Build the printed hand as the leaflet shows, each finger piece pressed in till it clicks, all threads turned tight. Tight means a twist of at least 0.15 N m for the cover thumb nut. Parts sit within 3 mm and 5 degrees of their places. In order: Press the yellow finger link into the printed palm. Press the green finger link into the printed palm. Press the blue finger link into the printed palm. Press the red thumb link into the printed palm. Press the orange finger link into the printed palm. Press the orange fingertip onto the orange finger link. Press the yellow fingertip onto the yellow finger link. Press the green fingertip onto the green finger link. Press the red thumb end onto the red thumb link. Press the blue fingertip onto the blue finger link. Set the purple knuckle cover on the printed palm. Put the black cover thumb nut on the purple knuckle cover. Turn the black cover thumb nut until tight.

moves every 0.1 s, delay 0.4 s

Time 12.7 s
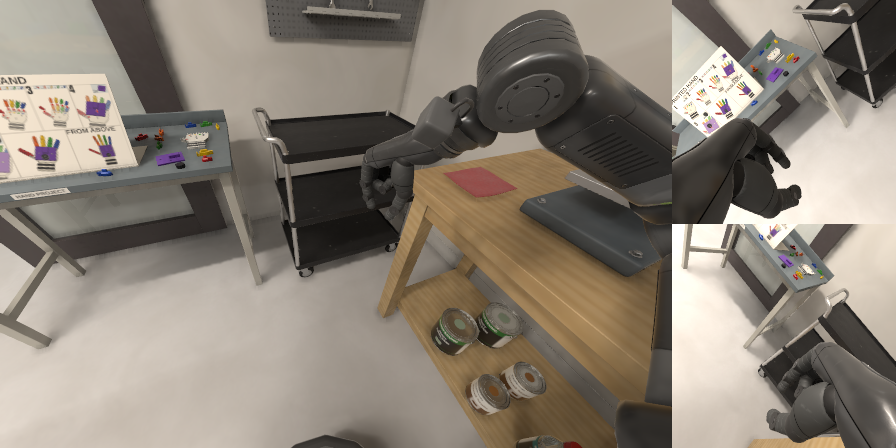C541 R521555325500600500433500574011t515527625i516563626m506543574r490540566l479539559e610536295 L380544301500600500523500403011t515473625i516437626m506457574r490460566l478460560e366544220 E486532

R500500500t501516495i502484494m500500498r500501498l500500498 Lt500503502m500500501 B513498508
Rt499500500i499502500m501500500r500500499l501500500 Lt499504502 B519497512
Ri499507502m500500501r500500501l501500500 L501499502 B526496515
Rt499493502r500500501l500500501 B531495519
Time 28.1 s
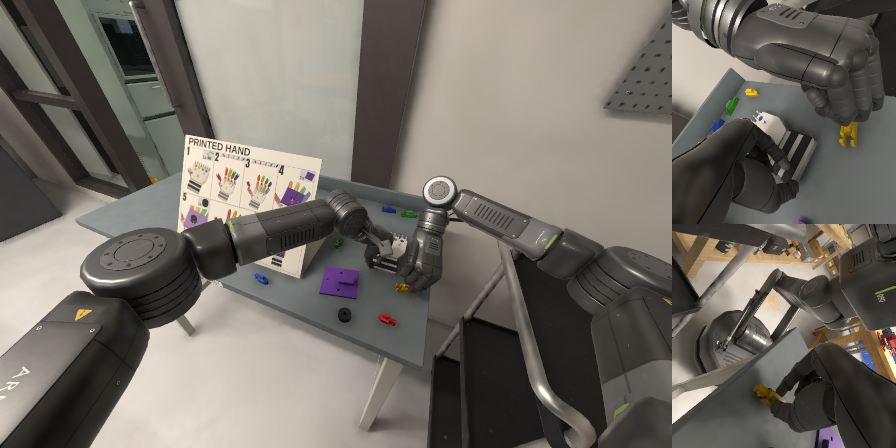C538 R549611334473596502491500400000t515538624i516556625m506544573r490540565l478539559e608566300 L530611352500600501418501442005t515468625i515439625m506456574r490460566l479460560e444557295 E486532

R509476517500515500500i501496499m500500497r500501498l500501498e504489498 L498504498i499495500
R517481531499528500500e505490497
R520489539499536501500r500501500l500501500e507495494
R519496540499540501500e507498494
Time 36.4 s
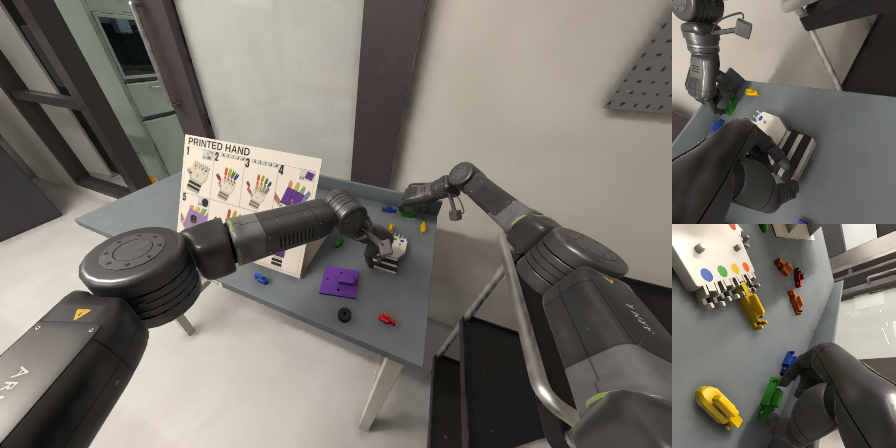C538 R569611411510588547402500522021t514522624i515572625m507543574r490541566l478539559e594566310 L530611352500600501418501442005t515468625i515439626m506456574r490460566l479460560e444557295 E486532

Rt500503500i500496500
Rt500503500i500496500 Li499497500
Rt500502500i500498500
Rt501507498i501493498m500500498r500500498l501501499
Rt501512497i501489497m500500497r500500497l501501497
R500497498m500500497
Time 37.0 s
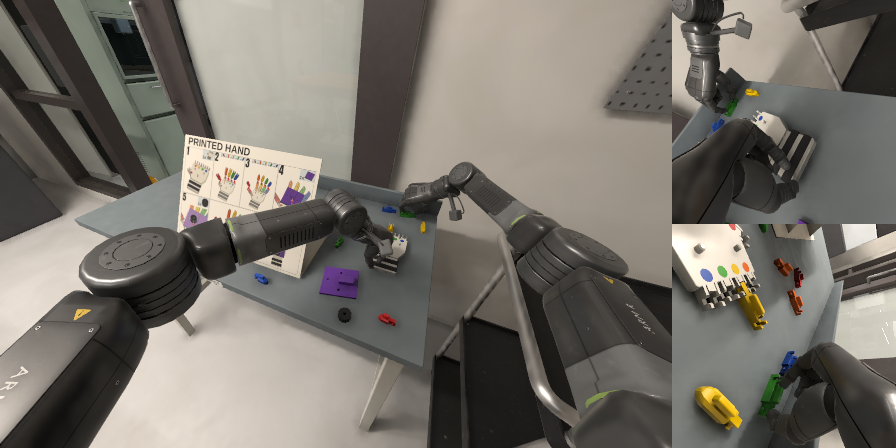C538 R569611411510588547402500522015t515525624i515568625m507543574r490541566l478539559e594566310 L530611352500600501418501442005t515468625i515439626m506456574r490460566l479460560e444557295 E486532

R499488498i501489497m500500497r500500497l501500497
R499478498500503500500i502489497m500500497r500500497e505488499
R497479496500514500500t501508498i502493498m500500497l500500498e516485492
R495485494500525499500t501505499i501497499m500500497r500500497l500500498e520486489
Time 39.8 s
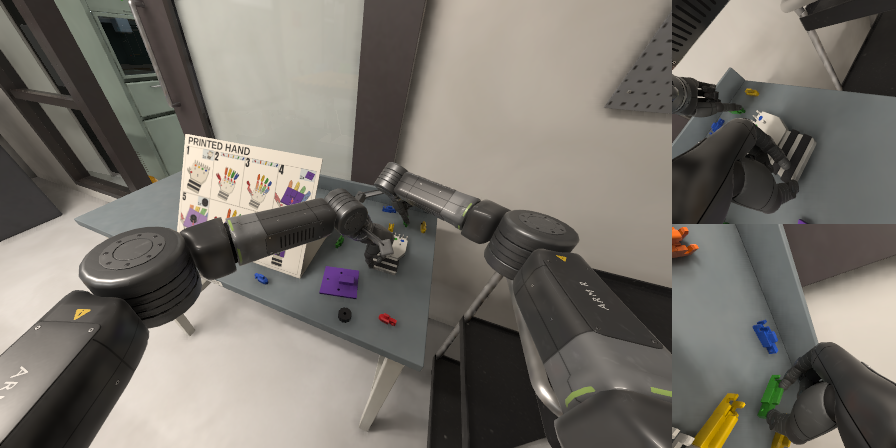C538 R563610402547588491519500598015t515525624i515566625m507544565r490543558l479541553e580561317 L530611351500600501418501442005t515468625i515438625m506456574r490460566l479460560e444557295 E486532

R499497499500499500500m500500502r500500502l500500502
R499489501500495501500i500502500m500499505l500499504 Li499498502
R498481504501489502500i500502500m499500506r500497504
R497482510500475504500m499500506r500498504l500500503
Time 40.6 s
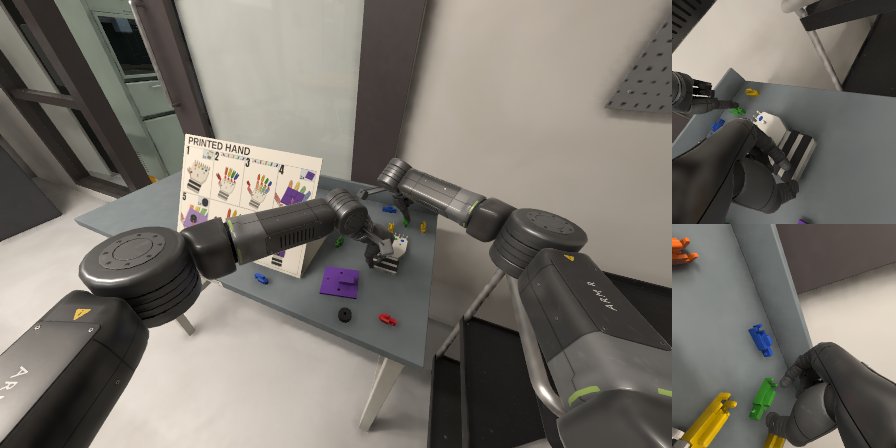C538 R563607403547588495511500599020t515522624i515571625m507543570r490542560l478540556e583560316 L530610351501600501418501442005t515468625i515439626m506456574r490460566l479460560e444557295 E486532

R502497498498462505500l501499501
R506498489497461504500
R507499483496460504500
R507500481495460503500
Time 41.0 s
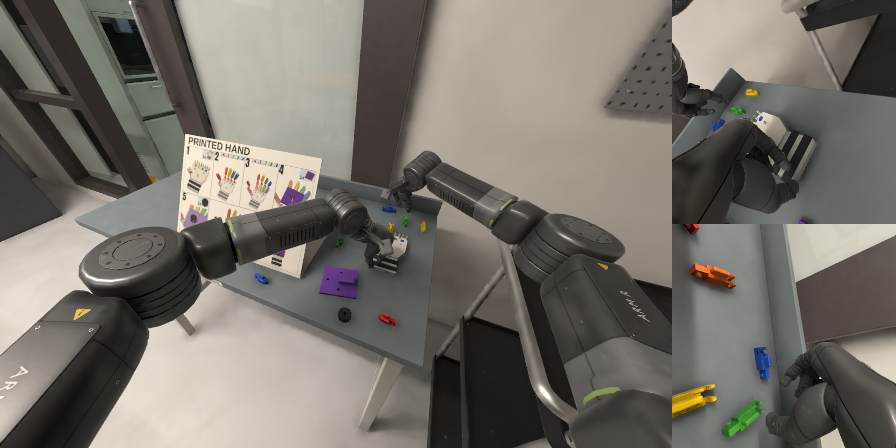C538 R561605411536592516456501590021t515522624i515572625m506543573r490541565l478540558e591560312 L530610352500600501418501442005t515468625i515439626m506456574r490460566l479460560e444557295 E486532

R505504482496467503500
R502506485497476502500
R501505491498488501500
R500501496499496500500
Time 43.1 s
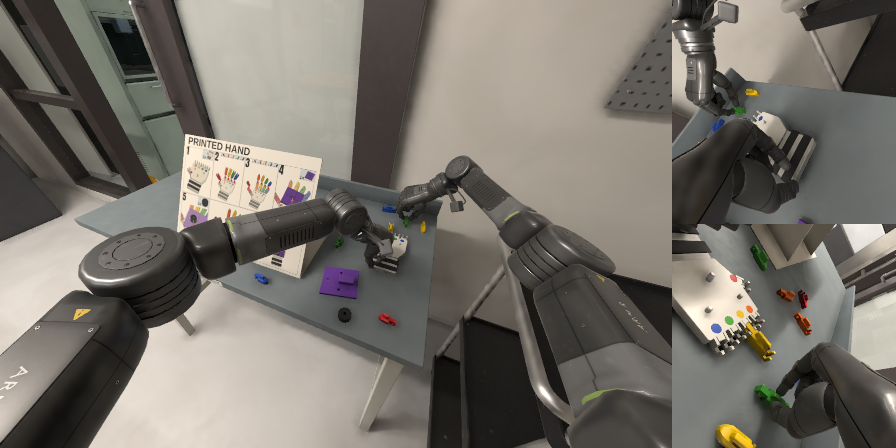C538 R563611402505596526402500519002t516534624i516558624m506544574r490540566l479539559e591566312 L530610352501600501418501442005t515468625i515439626m506456574r490460566l479460560e444557295 E486532

Rt500496501i499503501
Rt500499500i500501500
hold
hold
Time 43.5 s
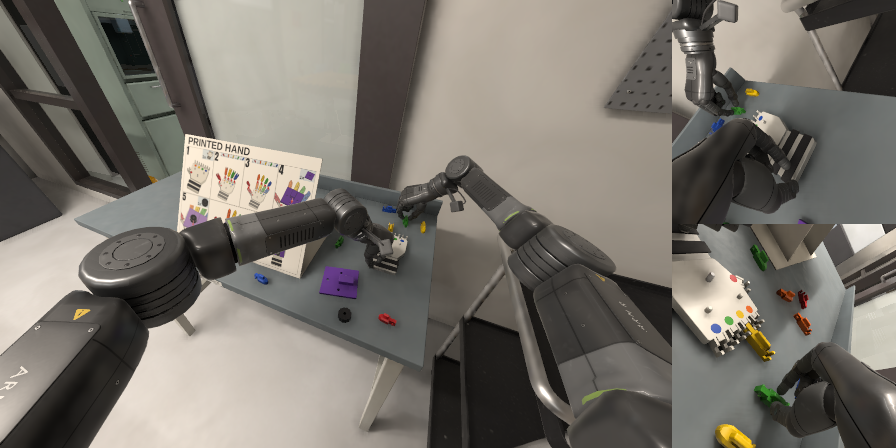C538 R563611402505596526402500519004t515534624i516560625m506544575r490540566l479539559e591566312 L530611352500600501418501442005t515468625i516438626m506456574r490460566l479460560e444557295 E486532

Li499497500
Rt500505500i500496500
hold
Rt500505500i501496500
Rt500505500i501496500
Ri501496500
Rt500505500i500495500 Li499498501
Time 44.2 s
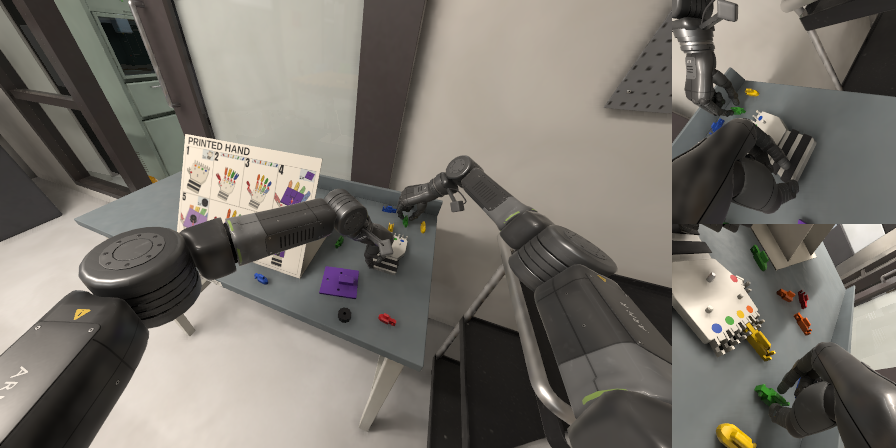C538 R563611402505596526402500519003t515534624i516560625m506544574r490540566l479539559e591565311 L530611351500600501418501442005t515468625i515438625m506456574r490460566l479460560e444557295 E486532

Rt500500499i500494500
Rt500505498i500496498m500500499r500500499
R499493498500501500500t501510496i502492496m500500497r500500497l500500498 Li499498501
R498480497501502500500t501512496l501500497
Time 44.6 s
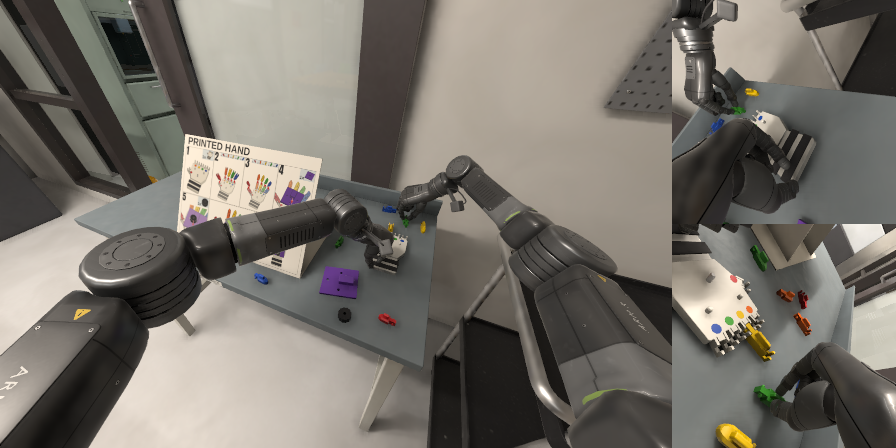C538 R563611402505596527402500519000t515538625i516557626m506544574r490540566l479539559e591565311 L529611351500600501418501442006t515468625i515438625m506456574r490460566l479460560e444557295 E486532

R494475491501505501500t501510497m500500497r500500497e518491491
R489482482501511502500i501492497m500500497r500500497l501501497
R484490475501515503500t501508498i501491497m500500497r500500497
R482494473501516504500m500500497r500500497l500500498
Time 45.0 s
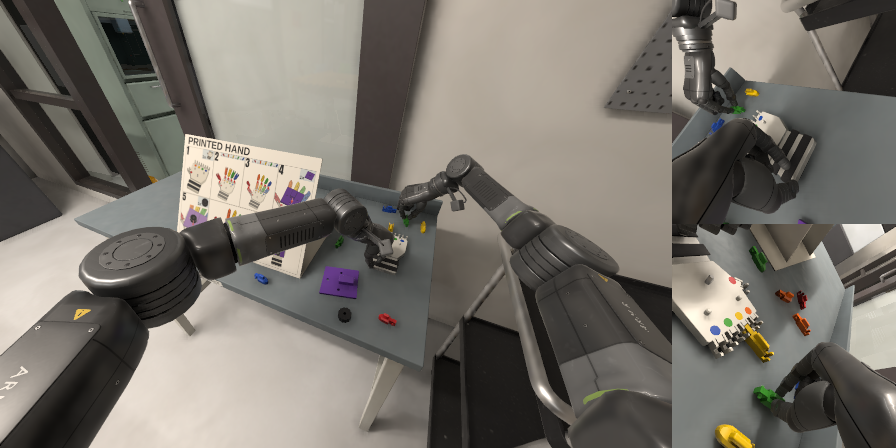C538 R563609402505596526402500520000t515539624i516555625m506544572r490540564l478539558e592565311 L530611351501600501418501442005t515468625i515439625m506456574r490460566l479460560e444557295 E486532

R483501475501513504500m500500497r500500497l500500498
R486507479501510503500
R492505488m500500497r500501497l500501498
R497501496500502501500
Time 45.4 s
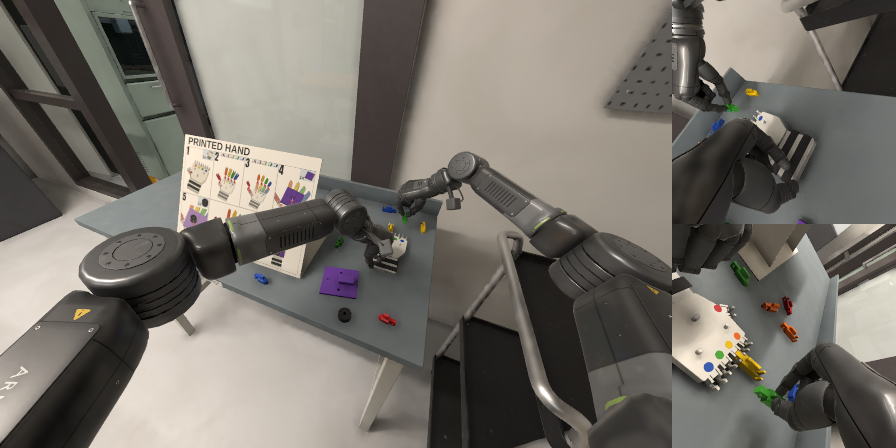C538 R558602395507596527407497536000t515539624i516556625m507544569r490540561l479540555e603563305 L529611352500600501418501442005t515468625i515439626m506456574r490460566l479460560e444557295 E486532

Rm500500497l500501498
Rm500501498r499501499l500501499
R499499499
R499502498498500499500
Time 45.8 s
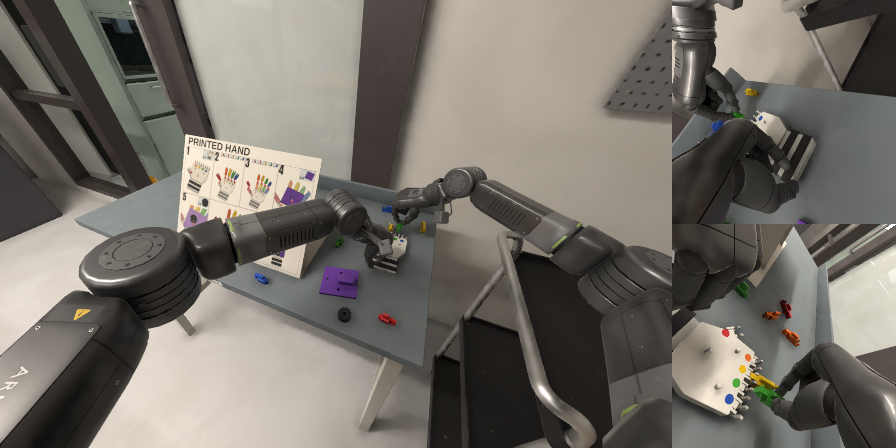C538 R554604388507596528412493547000t515539624i516556625m507544566r491541558l479540552e610564298 L529611352500600501418501442005t515468625i515438626m506456574r490460566l479460560e444557295 E486532

R499506497497501498500r500502499
R499506497
R498505497
R499504497499500500500 Li499497500
R499505497
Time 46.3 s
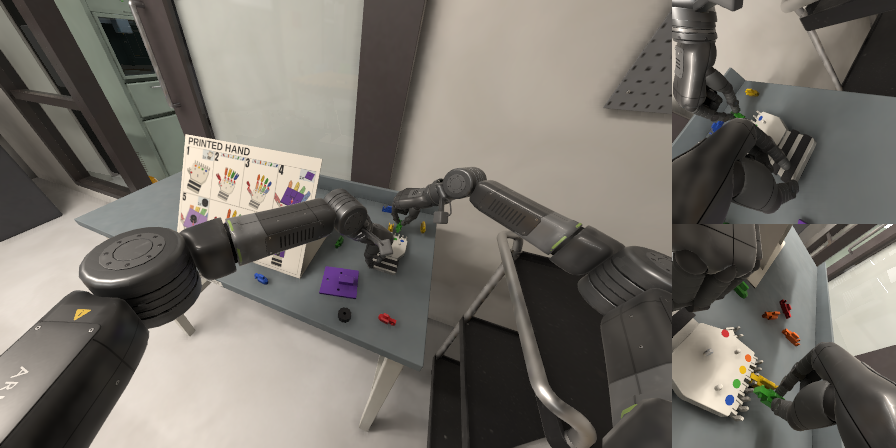C538 R554605388507596527412494548000t515539624i516556625m507545563r490542556l478542551e610564299 L529611352500600501418501442005t515468625i515439626m506456574r490460566l479460560e444557295 E486532

R499505498500500500500
R499505499
R499503499
hold
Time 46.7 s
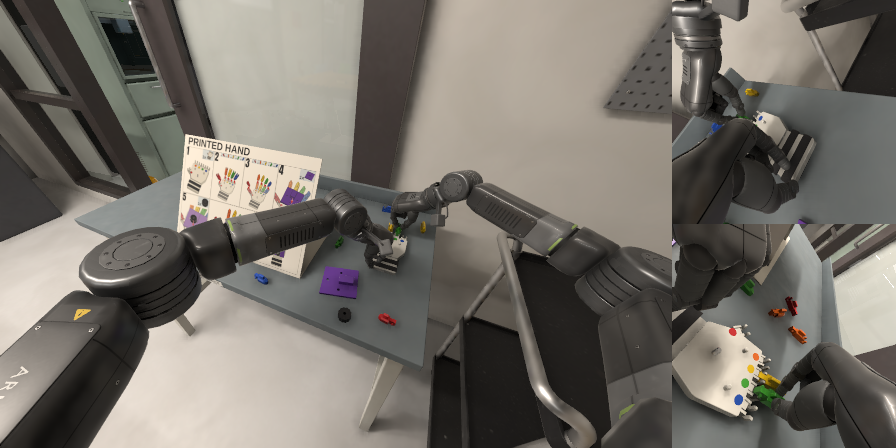C538 R554608387509597524413496549000t515539624i516556625m507545563r490543556l478542551e610565299 L529611352500600501418501442005t515468625i515438626m506456574r490460566l479460560e444557295 E486532

hold
hold
R499501499
R500505499
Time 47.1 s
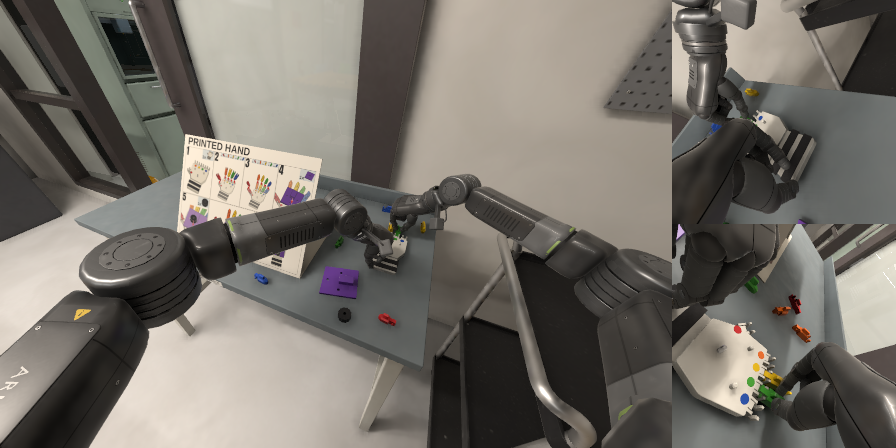C538 R554610387509597524413496549000t515539624i516556625m507545563r490543556l478542551e610566298 L529611352500600501418501442005t515468625i515438625m506456574r490460566l479460560e444557295 E486532

R500511499 Li499497501
R500517499 Li499498501
R500518499
R500516499
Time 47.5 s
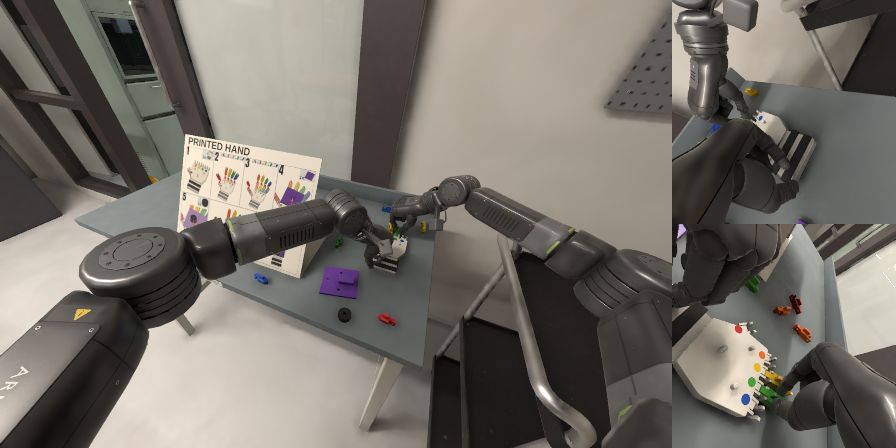C538 R553610387508597524413495549000t515539624i516556625m507545563r490543556l478542551e610566298 L529611352500600501418501442005t515468625i515438625m506456574r490460566l479460560e444557295 E486532

R500508499
R501500499e500496501 Li500501500
R500496499e501494500
R500492499
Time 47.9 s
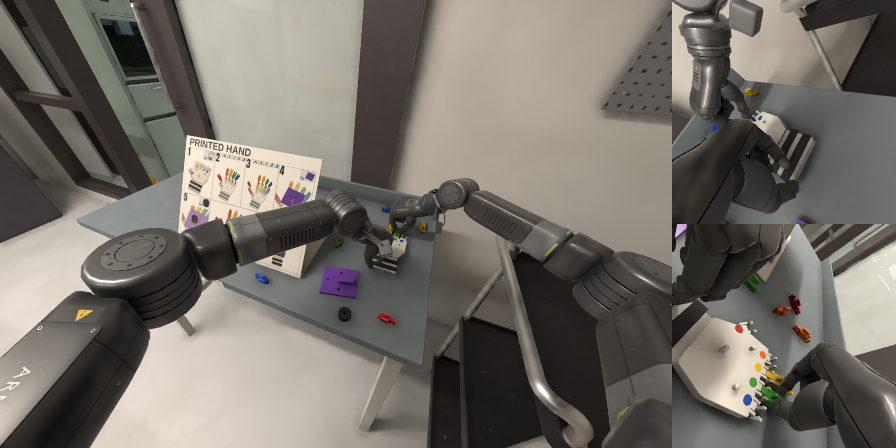C538 R553611388508596526413494549000t514539624i516555625m507545563r490543556l478542551e610567300 L529611352500600501418501442006t515468625i515436626m506456574r490460566l479460560e444557296 E486532

hold
R499493499
Rt500507498i501493498 Li499498501
Rt499505499i500495499m500500501r500499501l500500501
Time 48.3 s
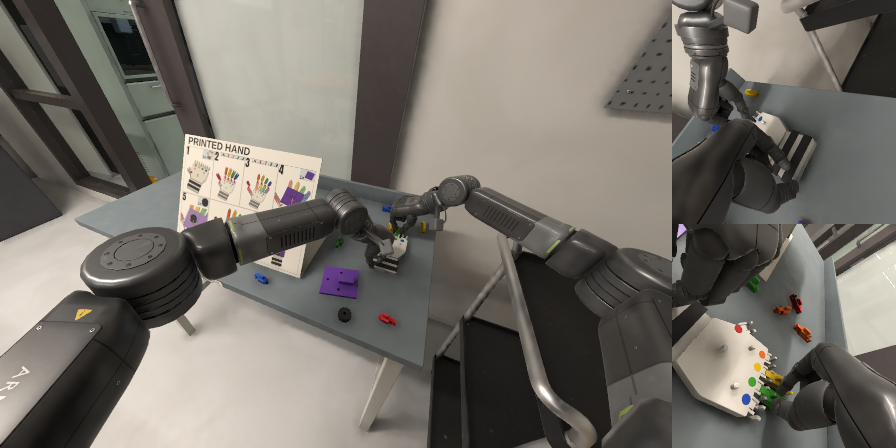C538 R554610386509597524413496549000t515539624i516556625m507545563r490543556l478542551e610565298 L530610352501600501418501442005t515468625i516439625m506456574r490460566l479460560e444557295 E486532

Rt499504499i500496499m500499502r500499503l501499502 Li499497501
R500499499t500503499m500500502r500499502l500499501 Li499497500
R500501499t500501499i500499499m500500499r500501499l500500499
R500503499t501500500i501500500r500501498
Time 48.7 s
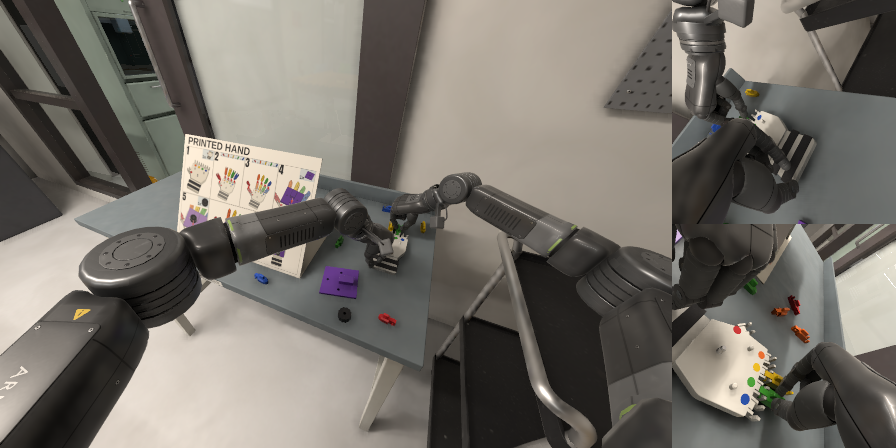C538 R554609387509597524413496549000t515539625i516556626m507545563r490543556l478542551e610564299 L530610352501600501418501442005t515468625i515439626m506456574r490460566l479460560e444557295 E486532

Rt500499500i500501500
R499498500t500498500i500502500
R499490501t500498500i500503500
R498483506501499499500t500494500i499506500m500500502r500500501l500500501
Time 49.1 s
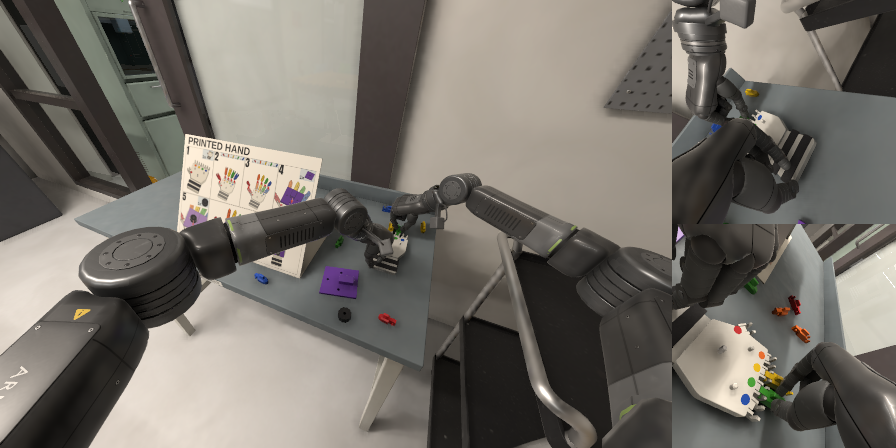C538 R554609386509597524413496549000t515538625i516557626m507545564r490543557l478541552e610565298 L530610352501600501418501442005t515468625i515439625m506456574r490460566l479460560e444557295 E486532

R497484519504497497500t500489500i499510500m500499505r500497503l501498503
R497490533506495495500t500490500m500499504r500497504l501498505
R497496538508493494500m500497505r500500505l501499503
R497498538509493494500m500498504r500500504l500500502
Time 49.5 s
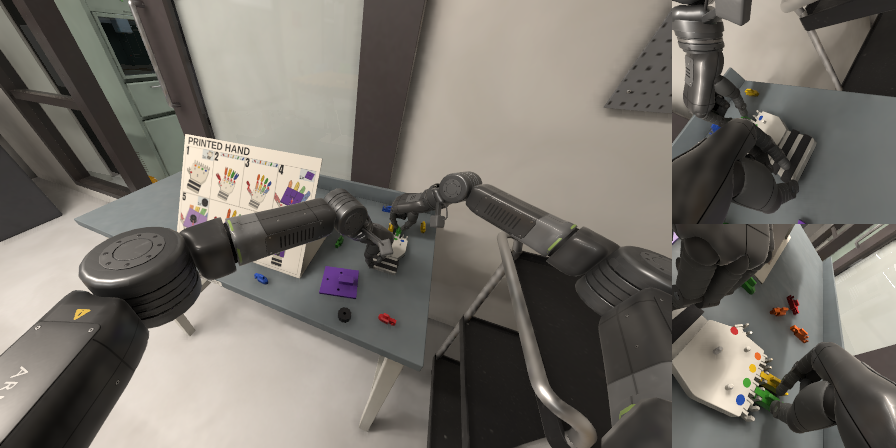C538 R554607387509597524413496548001t515536625i516559626m507545563r490543556l478541551e610564299 L530611352500600501418501442005t515468625i515438625m506456574r490460566l479460560e444557295 E486532

R497499539509493494500l500500502
R497500538509494495500m500500502r500500502
R497504530507495496500r500500502l500500502
R499506519504497497500m500501502
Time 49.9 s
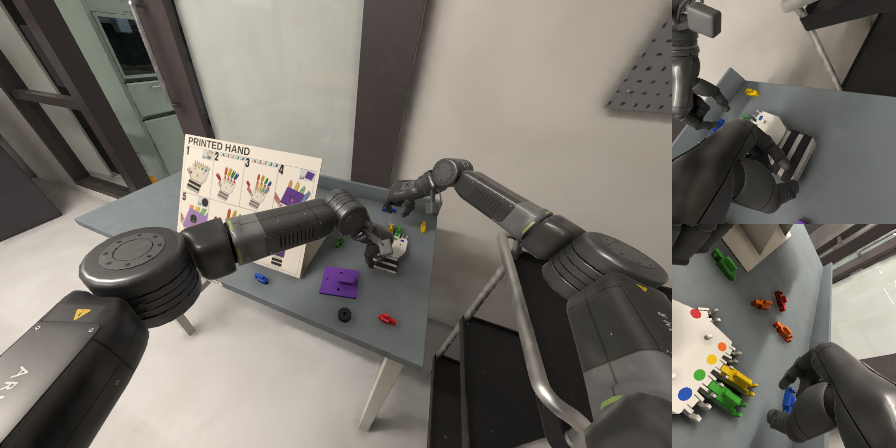C538 R553604401513593534409498541015t515526625i515568626m507542569r490541561l479539555e601564306 L530611352501600501418501442005t515468625i515438625m506456574r490460566l479460560e444557295 E486532

R500503509r500500502l501500502
hold
Rm499501501r500499501
R499499498m499501501
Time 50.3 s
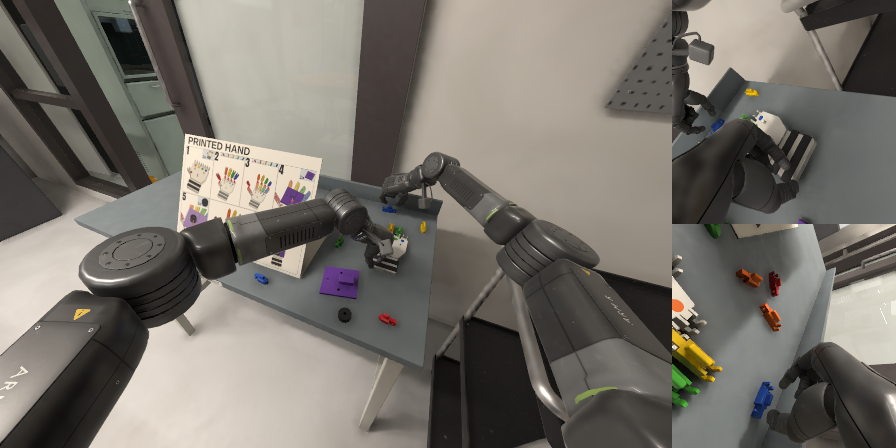C538 R552605416515588544406500533015t515525625i515568626m507542572r490541564l478539558e587565314 L530611351501600501418501442005t515468625i515438625m506456574r490460566l479460560e444557295 E486532

hold
hold
R500502499501500500500
R500505500
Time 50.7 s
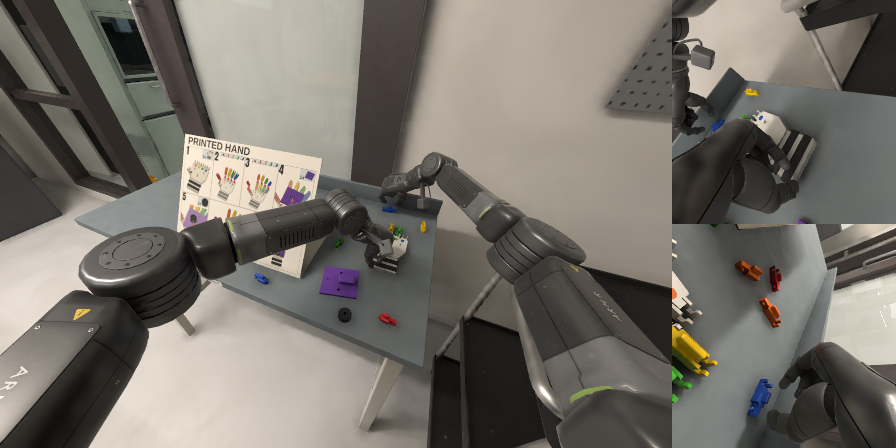C538 R552606418516588545405500532016t515525625i515569626m506543573r490540566l479539559e583565315 L530611351500600501418501442005t515468625i515438625m506456574r490460566l479460560e444557295 E486532

R500507500500501500500
R498507499
R499507498
R499505498 Li499497501
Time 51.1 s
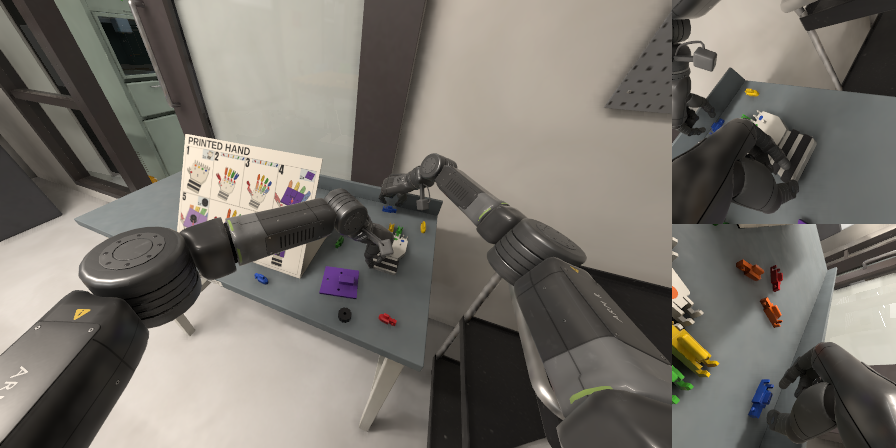C538 R552607418516588546405500532016t515525625i515569626m506543574r490540566l479539559e583565315 L530611351500600501418501442005t515468625i515438625m506456574r490460566l479460560e444557295 E486532

hold
hold
hold
hold
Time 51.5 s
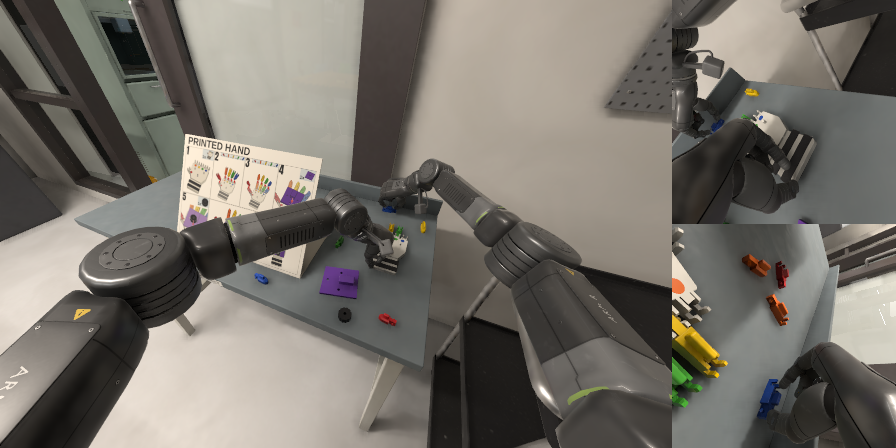C538 R552611418516588545406500533016t515525625i515569626m506543574r490540566l479539559e583567315 L530611351500600501418501442005t515468625i515439625m506456574r490460566l479460560e444557295 E486532

R500500499t501500499
hold
R499500499
Rt501499500
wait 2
Rt501503501i500494500 L498492497
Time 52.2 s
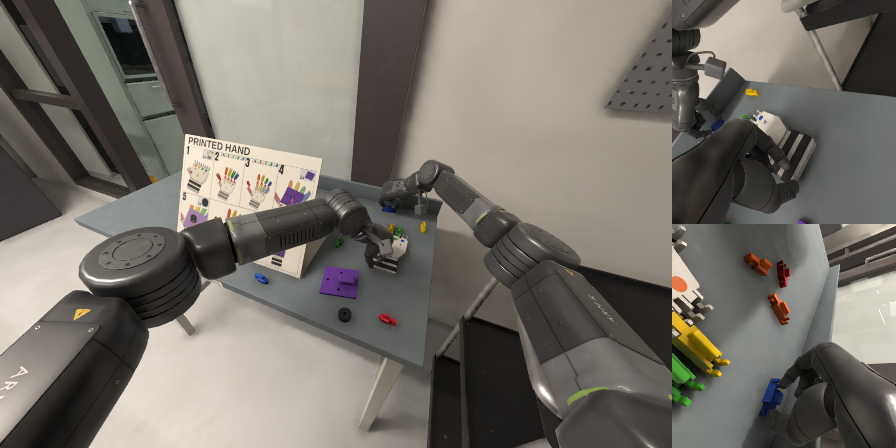C538 R552611418516588545406500533016t515525624i515568626m506543574r490540566l479539559e583567315 L530611352500600501418501442005t515468625i515438626m506456574r490460566l479460560e444557295 E486532

R499499499500499500500 L495481494
R500499499500500500500t500499500i500494499 L485476481500498500500i500500499
Ri500493500 L473482467500497500500i500502500e458490495
L465490459500496500500i500502500e452495492
Rt501505500i500497499 L463496459500495500500i500501500e453496489
Rt502512498i501495497m500500498r500501498l500500498 L461499462499495500500e454495486
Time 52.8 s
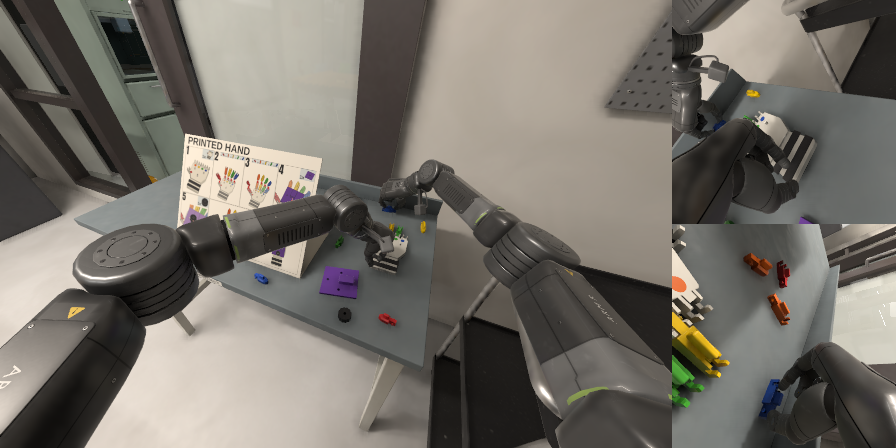C538 R552611418516588545406500533014t514526625i515565626m506543574r490540566l479539559e582567315 L529607350500600500418500442006t515468625i515436626m506456574r490460566l479460560e443555294 E486532

Rt502515497i501493496m500500497r500500497 L457500466499495500500e454496483
Rt502511497i501493497l501500497 L452499474499495500500e454497479
R499497498t502509498i501493498m500500497r500500497 L447499482499495501500e455499476
R497487498501501500500t502506499i501496499m500500497r500500497l500500498e503492500 L445500490499495501500e457500473
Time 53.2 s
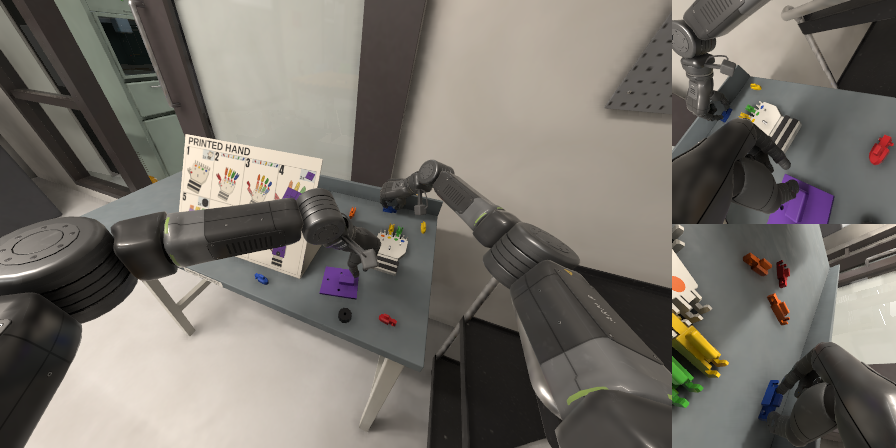C538 R552611418516588545406500533013t514523624i516560626m506543574r490540566l479539559e582567315 L516603336500600501422501437005t515468625i515438626m506456574r490460566l479460560e424551291 E486532

R496477497500504500500m500500497l500500498 L448500496500496500500e461501472
R492476495500514500500m500500497r499501498 L460499499500497500500
R486485491500523500500t500505499i500496499m500500497l500501498 L474500499
R484491491500528500500t500505499i500496499r500501498 L482500500
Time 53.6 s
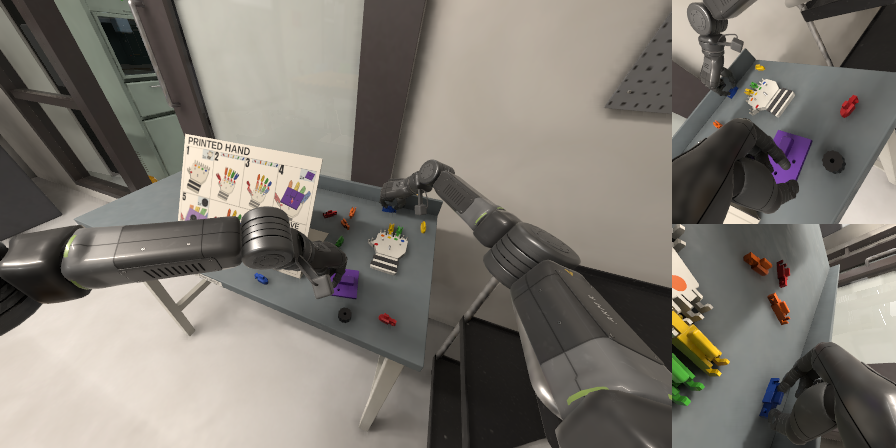C538 R552611418516588545406500533012t514526624i515561625m506544571r491540563l479539556e583567315 L497602325500600501427500432005t515468625i515439626m506456574r490460566l479460560e404549282 E486532

R482494491500531500500t499501501i499501502m500500507r500500506l500499505e493500503 L489499500
R480496491500534501500t500501501i500501502l500499506e482507507
R480499491500538501500t500501501i500499501 L499499499500499500500
R480497491501542500500t500504500i501495500r500500502
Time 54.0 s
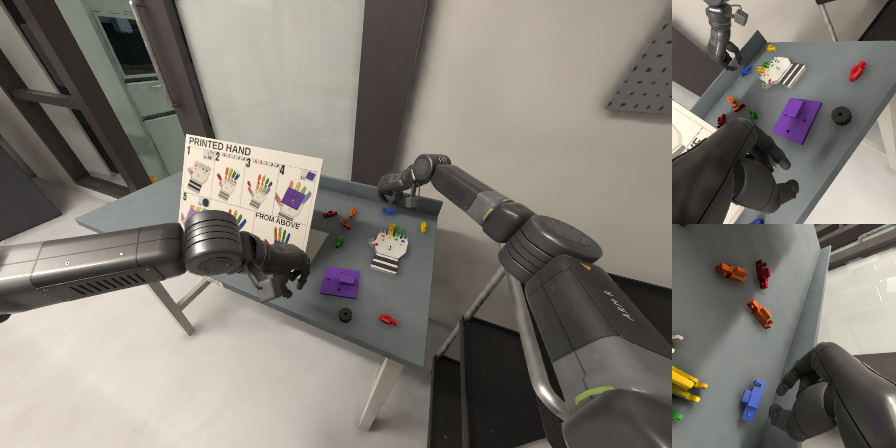C538 R550603416525588541414501550004t516532623i516557624m506544567r490541560l479540554e588562314 L480603324500600500430500428005t515468625i515439626m506456574r490460566l479460560e391550273 E486532

R484498492501533499500t500504500i500495500m500500501
R492498496501515500500t500504500i501495500
R500499498500504500500t500504500 L500499499
Rt500504500
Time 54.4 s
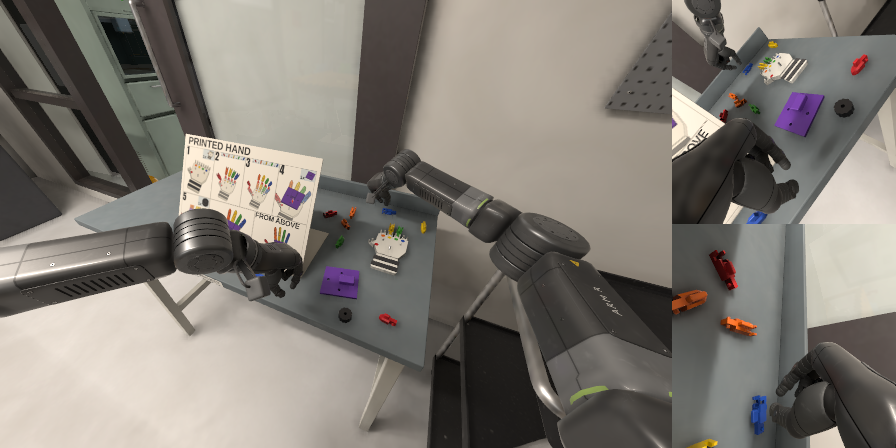C538 R543602412540588525447500585002t515534624i516557626m506544573r490540565l478539559e581562316 L477603324500600500430500428005t515468625i515439626m506456574r490460566l479460560e389550271 E486532

Rt500504500
Rt500504500i500499500
R500498499t500502499i500496499
R503494500501495499500t500495500i499503501
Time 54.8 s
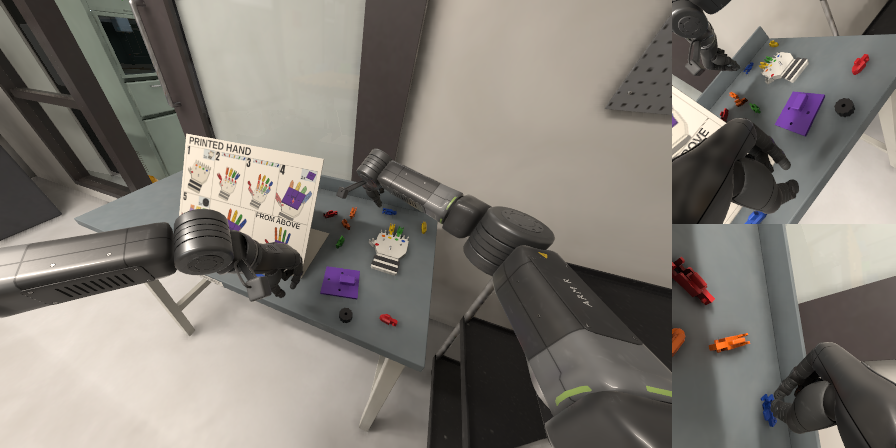C538 R539602410546588513474499597000t515538624i517552626m506544574r490540566l478539559e573561319 L477603324500600500431500428005t515468625i515439626m506456574r490460566l479460560e390550271 E486532

R507489501501488498500t500481501i498519502
R513492501502476496500t500472500i498530500
R516498501503466494500t500476499i499527498
R518503501504461494500i500516498
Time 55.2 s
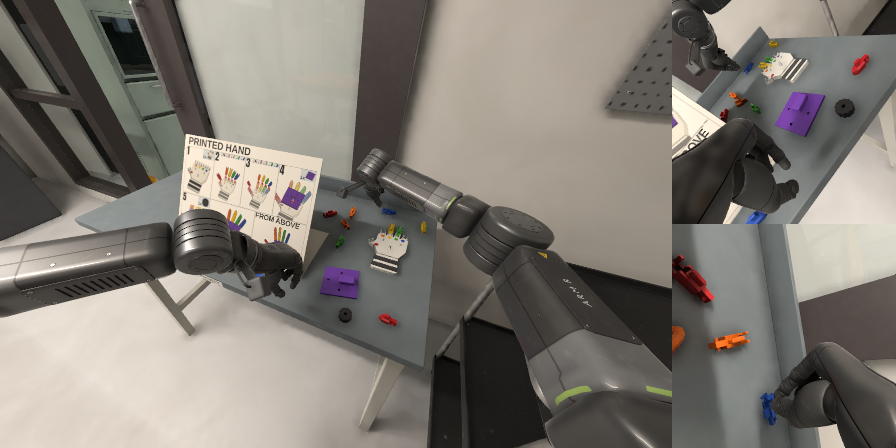C538 R539602410546588513474500597000t515540625i517552626m506544574r490540566l478539559e572561319 L477603324500600500431500428005t515468625i515439626m506456574r490460566l479460560e390550271 E486532

R516504502504461495500
R515506502505464496500t500498500i500502500e525502488
R513507502505467497500e518503489
R513508501505471498500
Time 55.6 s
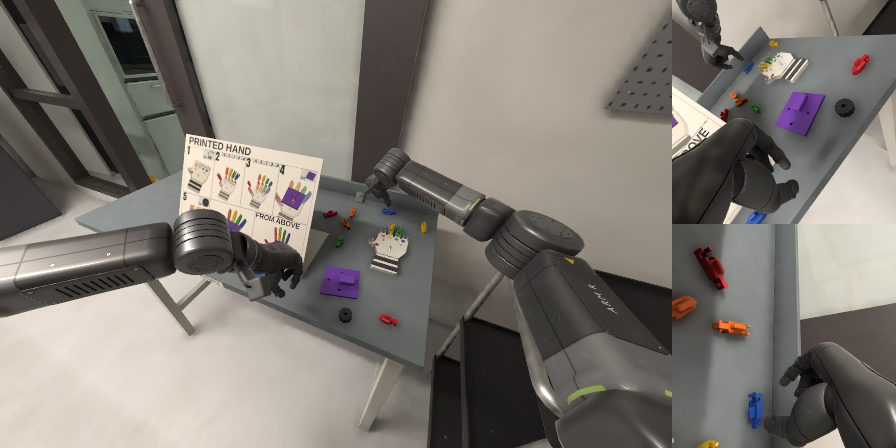C538 R544600411545584530445500584031t515515625i515578626m506544574r490540566l478539559e584562315 L477603324500600500431500428005t515468625i515439626m506456574r490460566l479460560e390550271 E486532

R509512500504479499500
R504515500503487499500
R500510500
R499503499501498500500
